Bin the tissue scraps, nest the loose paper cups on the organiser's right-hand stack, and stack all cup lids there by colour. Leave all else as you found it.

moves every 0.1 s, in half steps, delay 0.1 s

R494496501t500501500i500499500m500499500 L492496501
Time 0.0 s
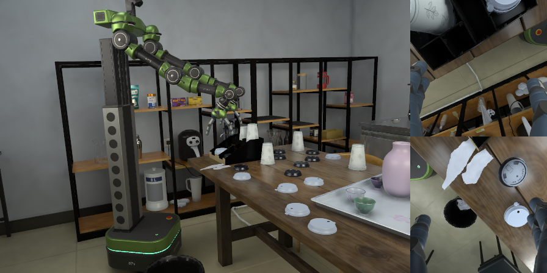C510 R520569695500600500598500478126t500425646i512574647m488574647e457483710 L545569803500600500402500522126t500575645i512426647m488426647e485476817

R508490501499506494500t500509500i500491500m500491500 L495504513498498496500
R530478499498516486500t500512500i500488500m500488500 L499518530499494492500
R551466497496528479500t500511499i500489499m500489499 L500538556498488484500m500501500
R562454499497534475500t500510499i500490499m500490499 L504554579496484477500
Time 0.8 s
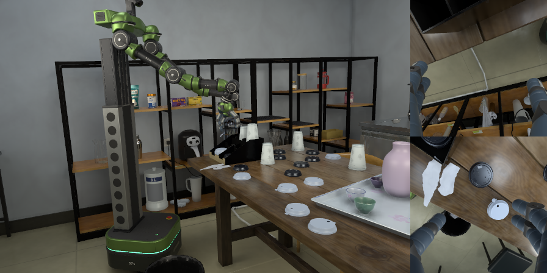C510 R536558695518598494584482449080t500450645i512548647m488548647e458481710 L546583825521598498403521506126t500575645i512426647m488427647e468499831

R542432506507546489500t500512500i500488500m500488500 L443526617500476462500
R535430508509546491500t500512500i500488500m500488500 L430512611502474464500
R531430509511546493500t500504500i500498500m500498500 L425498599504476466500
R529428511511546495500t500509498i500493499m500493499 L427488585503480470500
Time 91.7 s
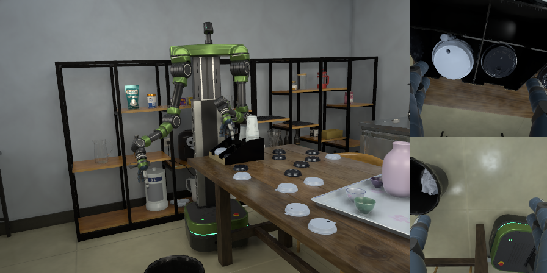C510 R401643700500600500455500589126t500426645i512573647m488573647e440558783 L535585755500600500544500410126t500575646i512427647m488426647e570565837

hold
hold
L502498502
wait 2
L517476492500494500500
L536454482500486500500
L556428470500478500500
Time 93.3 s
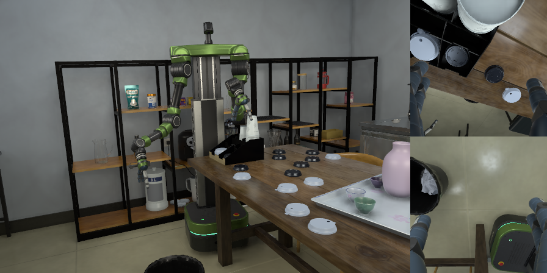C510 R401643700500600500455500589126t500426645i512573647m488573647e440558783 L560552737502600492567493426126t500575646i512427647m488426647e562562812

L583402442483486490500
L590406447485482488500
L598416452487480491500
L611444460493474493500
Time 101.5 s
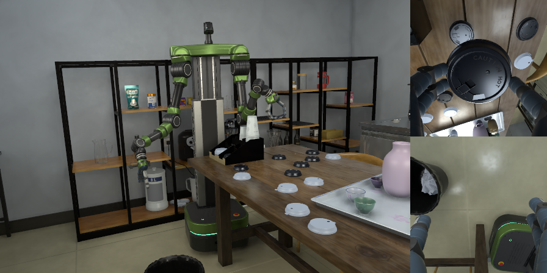C510 R401643700500600500455500589126t500426645i512573647m488573647e440558783 L620551753527595485594477523077t500548646i512454647m488454647e573563816

L500378442506518483500
L480392427507522487500
L455422417505528492500
L431458408504532500500
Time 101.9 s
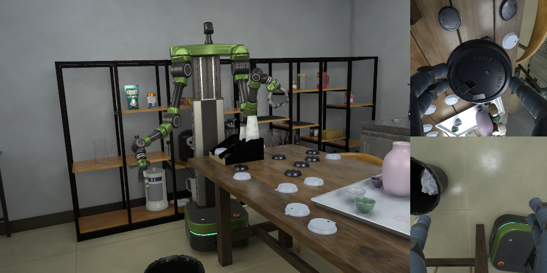C510 R401643700500600500455500589126t500426645i512573647m488573647e440558783 L621530743536592486593466513077t500548646i512454647m488454647e576556796

L411488412502536504500
L394506422501538508500
L382514437501540508500
L375516450501540508500
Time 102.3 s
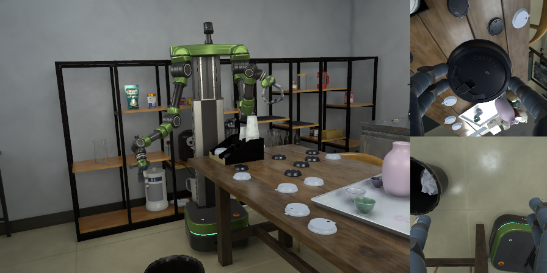C510 R401643700500600500455500589126t500426645i512573647m488573647e440558783 L607526727532593481594466493077t500548646i512454647m488454647e571552786

L369518466501538506500
L365520480501538506500
L368532492501536506500
L373548503503532510500
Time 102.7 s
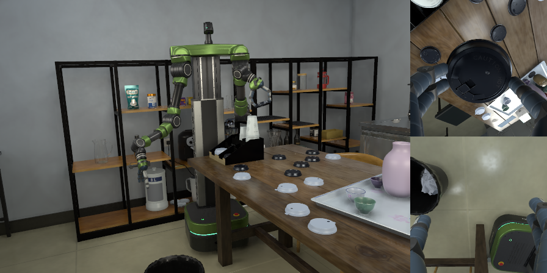C510 R401643700500600500455500589126t500426645i512573647m488573647e440558783 L581529720523594476590470469077t500548646i512454647m488454647e560553788

L386568512505526513500
L399586521506520515500
L412602529510514515500
L424610534512510515500
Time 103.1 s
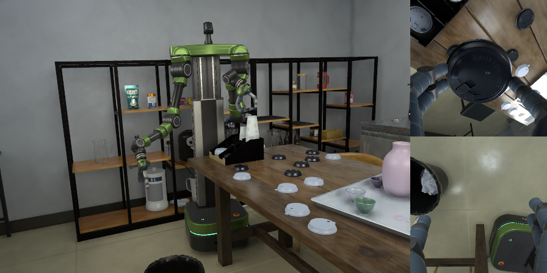C510 R401643700500600500455500589126t500426645i512573647m488573647e440558783 L562541721513596476586477455077t500548646i512454647m488454647e557557799

L429614539514508516500
L435614543517506514500
L437616548519504512500
L440616552519502510500
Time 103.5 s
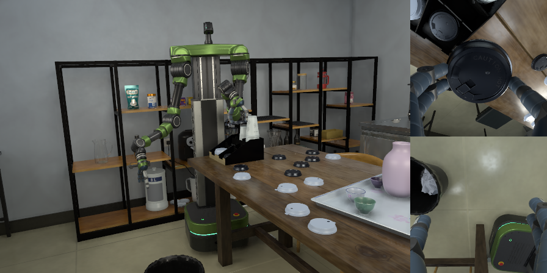C510 R401643700500600500455500589126t500426645i512573647m488573647e440558783 L550558727505598483586487450077t500548646i512454647m488454647e558560807

L446616557519500508500
L454616557519498506500
L464612551518498504500
L476606538
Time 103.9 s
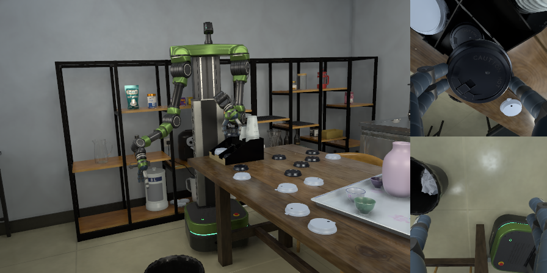C510 R401643700500600500455500589126t500426645i512573647m488573647e440558783 L540578736501600494586496449077t500548646i512454647m488454647e560563817

L486594523508500501500
L495580513
L497566506
L502556504
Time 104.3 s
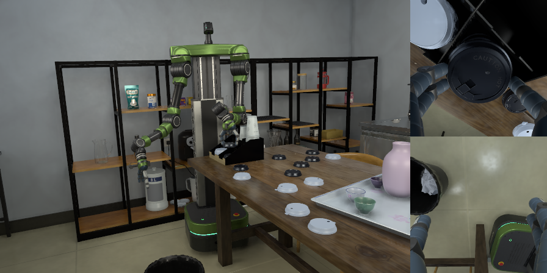C510 R401643700500600500455500589126t500426645i512573647m488573647e440558783 L537595741500600500586500449077t500548646i512454647m488454647e562564822

L504550504
L506544505
L508538505
L506534505
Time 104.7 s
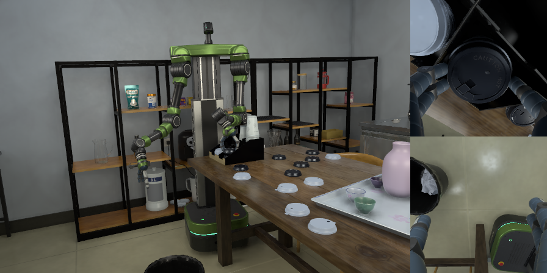C510 R401643700500600500455500589126t500426645i512573647m488573647e440558783 L537605741500600500586500449077t500548646i512454647m488454647e563564825

L506530505
L504526502
L504520502
L502510502
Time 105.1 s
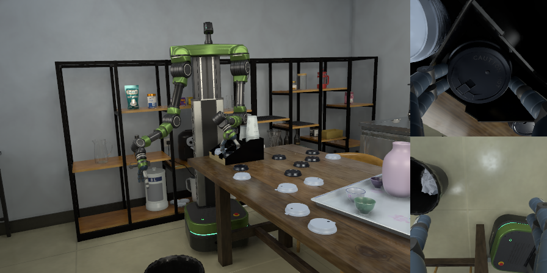C510 R401643700500600500455500589126t500426645i512573647m488573647e440558783 L538610741500600500586500449077t500548646i512454647m488454647e564564825

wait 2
Lt500493500i500507500m500504500
Lt500498500i500502500m500501500
Lt500501500i500499500m500499500
L502494504t500502500i500497500m500498500
L500472502t500503500i500496500m500496500
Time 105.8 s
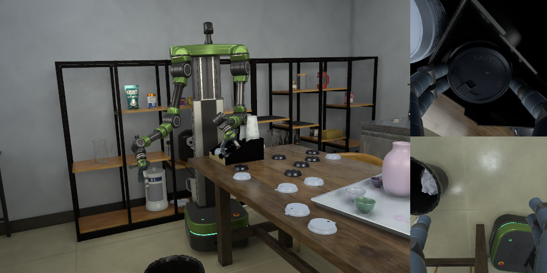C510 R401643700500600500455500589126t500426645i512573647m488573647e440558783 L538611741500600500586500449079t500550645i512454647m488454647e564564825

L500442502t500503500i500495500m500496500
L502408500t500502500m500496500
L506386501m500497500
L518376498498502500500
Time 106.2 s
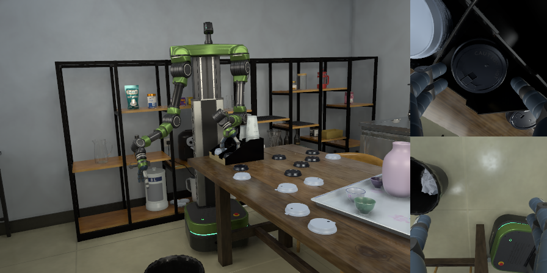C510 R401643700500600500455500589126t500426645i512573647m488573647e440558783 L538603741500600500586500449086t500553646i512449647m488450647e563564825

L531372493496504500500
L548376487490506499500i500499500
L558378480488508499500
L567382479484508496500
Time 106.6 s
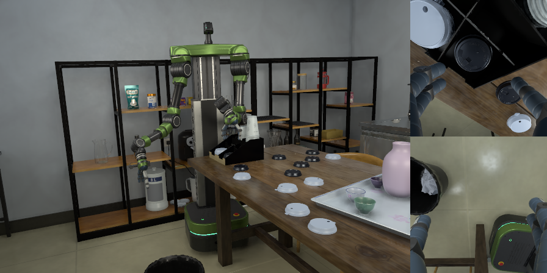C510 R401643700500600500455500589126t500426645i512573647m488573647e440558783 L542582740500600497585499447087t500553646i512449647m488448647e562564821

L571384477485508492500
L575386478485506490500
L577388480485504488500
L586394485487502489500
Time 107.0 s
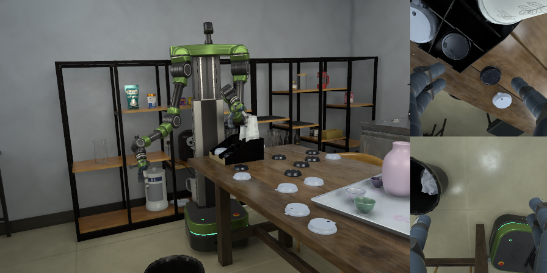C510 R401643700500600500455500589126t500426645i512573647m488573647e440558783 L555560735503599488582490444088t500553646i512448647m488448647e561562812

L595404494489500489500
L608422504493498489500
L619440513497496492500
L628462522503494494500
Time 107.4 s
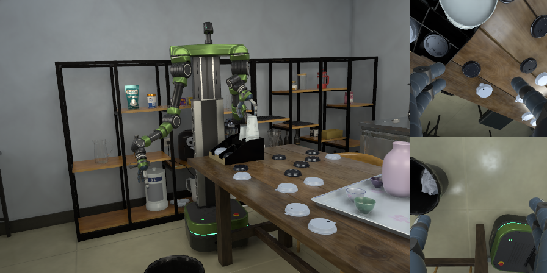C510 R401643700500600500455500589126t500426645i512573647m488573647e440558783 L572544733509598482581482444088t500553646i512448647m488448647e564560805

L632480528506492499500
L633500534510492501500
L630516540513492505500
L618542547517490512500
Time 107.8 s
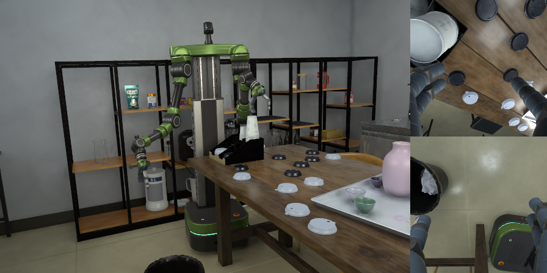C510 R401643700500600500455500589126t500426645i512573647m488573647e440558783 L591541737510598485583484447088t500553646i512448647m488448647e569560804

L603564551520490516500
L594582544519490514500
L593588532513492511500
L597590516
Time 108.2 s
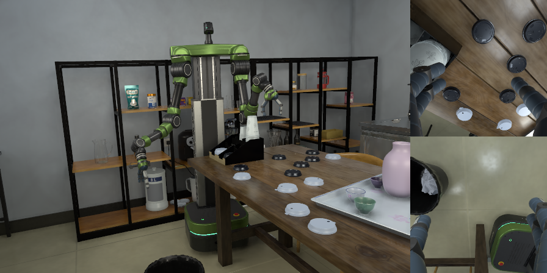C510 R401643700500600500455500589126t500426645i512573647m488573647e440558783 L610551744502600497587496450088t500553646i512448647m488448647e576561809

L602590505504498502500
L605588499
L607588493500498498500
L606586489
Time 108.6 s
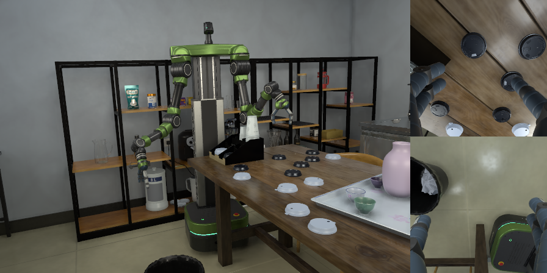C510 R401643700500600500455500589126t500426645i512573647m488573647e440558783 L629568746499600501588501452088t500553646i512448647m488448647e580562815

L605586481
L604584471
L601582460
L596582448498498498500
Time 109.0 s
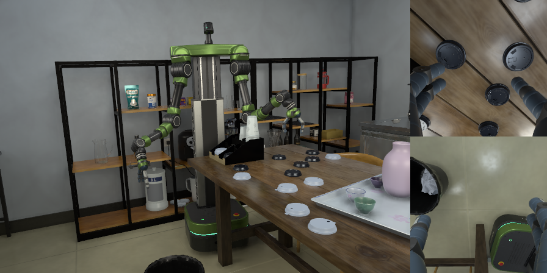C510 R401642700500600500455500589126t500426645i512573647m488573647e440558783 L646583742499600501588502453088t500553646i512448647m488448647e585561812

L593580440
L585578439
L573574441
L555568454
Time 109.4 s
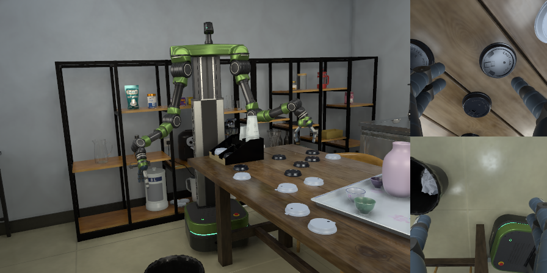C510 R401643700500600500455500589126t500426645i512573647m488573647e440558783 L662597732499600501589502454088t500553646i512448647m488448647e593556804

L538560468
L520540482
hold
hold
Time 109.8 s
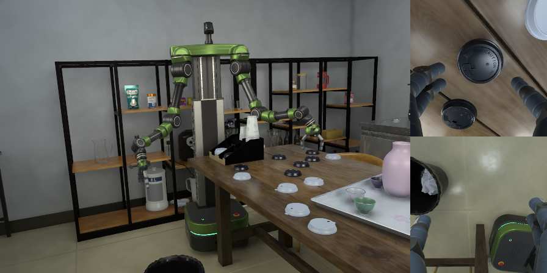C510 R401642700500600500455500589126t500426645i512573647m488573647e440558783 L668606727499600501589501454088t500553646i512448647m488448647e597554801

hold
L498498500498500500500
hold
hold
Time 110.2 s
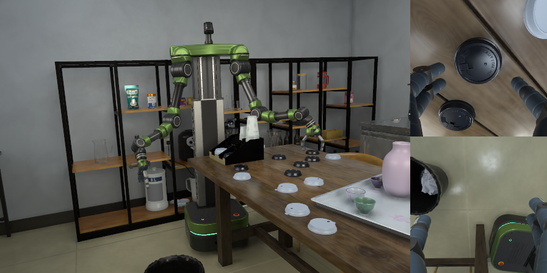C510 R401642700500600500455500589126t500426645i512573647m488573647e440558783 L668607727500600500589500454088t500553646i512448647m488448647e597554801

L500530500t500505500i500495500m500495500
L500560500
L498574500
L498566500
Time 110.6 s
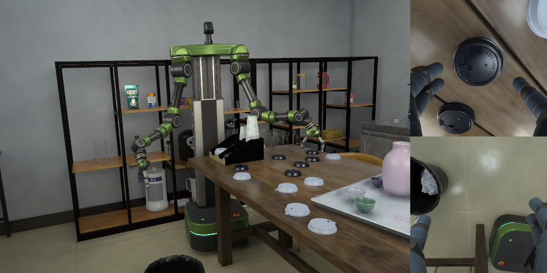C510 R401642700500600500455500589126t500426645i512573647m488573647e440558783 L668613726500600500589500454096t500557646i512444647m488444647e597554800

L500546500
L500524502
L500508502
L500502502
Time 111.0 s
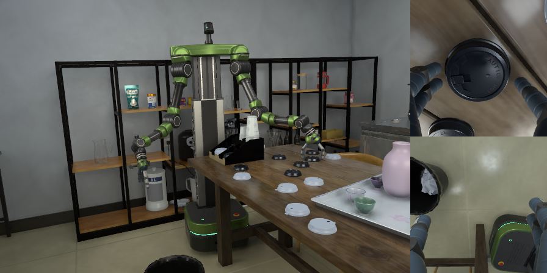C510 R401642700500600500455500589126t500426645i512573647m488573647e440558783 L668620726500600500589500454097t500558646i512443647m488444647e597554800

hold
hold
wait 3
L500496502
hold
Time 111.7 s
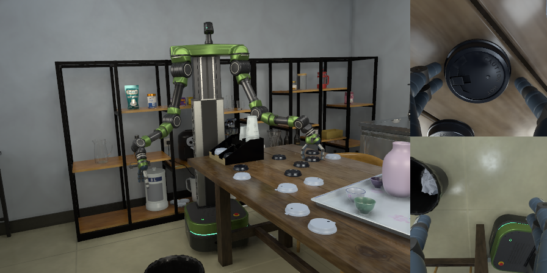C510 R401642700500600500455500589126t500426645i512573647m488573647e440558783 L668621726500600500589500454097t500558646i512443647m488444647e597554800

hold
hold
Lt500496500i500503500m500504500
Lt500488500i500511500m500512500
Li500511500
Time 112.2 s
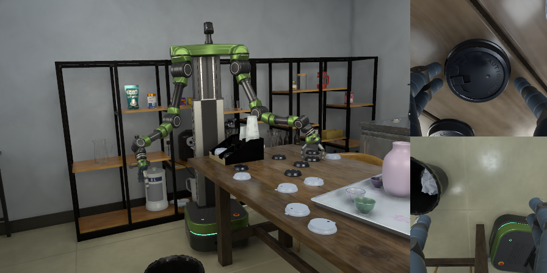C510 R401642700500600500455500589126t500426645i512573647m488573647e440558783 L668620726500600500589500454093t500556646i512445647m488446647e597554800

L500500502t500489500i500511500m500512500
Lt500499500i500500499m500500499
Lt500497500i500502500m500501500
Lt500493500i500505500m500504500
Lt500491499i500507500m500506500
Lt500492500
Lt500490500i500509500m500508500
L498484502i500510500
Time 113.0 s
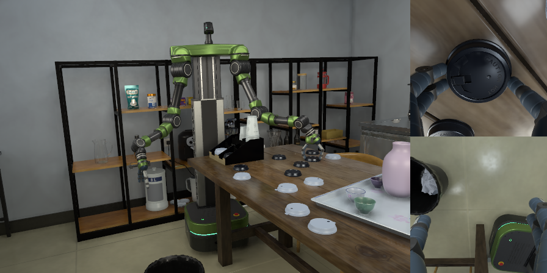C510 R401642700500600500455500589126t500426645i512573647m488573647e440558783 L668620726500600500589500454077t500547645i512452646m488454646e597554800

L496458502
L485428506
L466406514
L441396524
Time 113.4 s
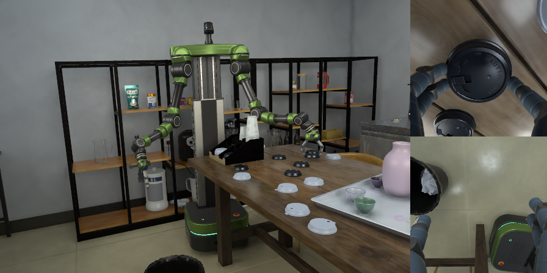C510 R401642700500600500455500589126t500426645i512573647m488573647e440558783 L667613727500600500589500454076t500547645i512452647m488455647e596554801

L422396530
L408402532
L404404534502502502500
L402406534
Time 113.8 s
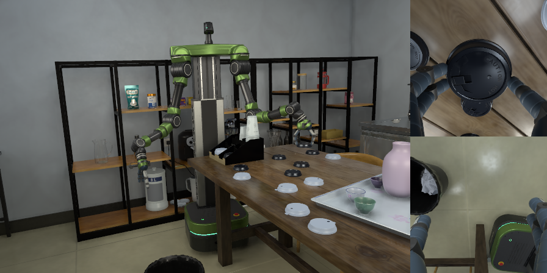C510 R401642701500600500455500589126t500426645i512573647m488573647e440558783 L654596731500600499589499454076t500547645i512453647m488455647e589558807

L402406536
L400406536
L400406534500502500500
L400406534
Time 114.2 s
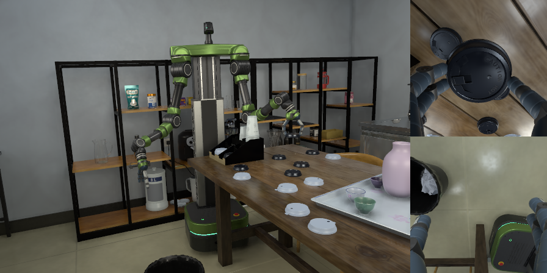C510 R401643700500600500455500589126t500426645i512573647m488573647e440558783 L637580737500600499588500453076t500547645i512453647m488455647e582561812

L400406532
L402406532502502502500
L402406530
L407402520498502500500
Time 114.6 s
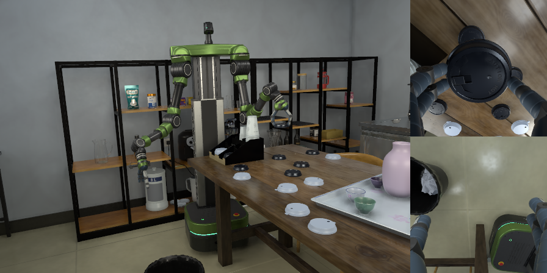C510 R401643700500600500455500589126t500426645i512573647m488573647e440558783 L620564742501600499588499452076t500547645i512453647m488455647e578562813

L417394503491506491500
L421392488482508484500
L416396479478510482500
L402414479476510481500
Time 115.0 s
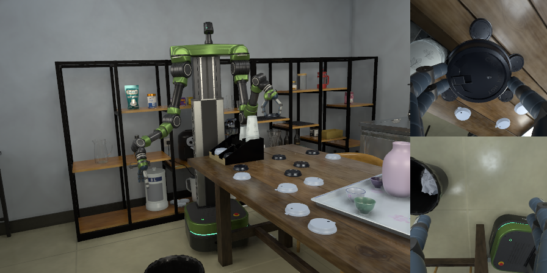C510 R401643700500600500455500589126t500426645i512573647m488573647e440558783 L604544741508599490585488449076t500547645i512453647m488455647e574560806

L385440484479510486500
L373464488483510490500
L367478488485510492500
L365488482486510497500
